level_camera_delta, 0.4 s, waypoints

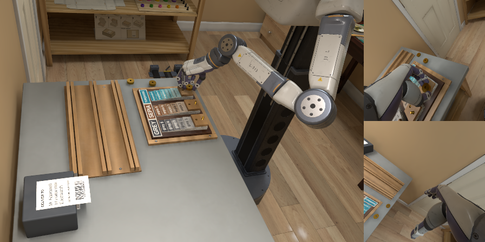R -46 373 1085, 0 100 0, -95 0 -30, 96, tips 15 -12 123, 21 106 124, 4 106 125, -13 107 122, -28 104 102. L 145 683 943, 0 100 -1, 98 0 -19, 19, tips 15 -29 124, 24 -63 125, 6 -63 125, -10 -40 61, -21 -40 55. Camera 731, 11 67 74, 99 -17 0

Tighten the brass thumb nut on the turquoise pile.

R500500501 L500499500501595499485t501486496i499508497m500506497r500499496l500499497
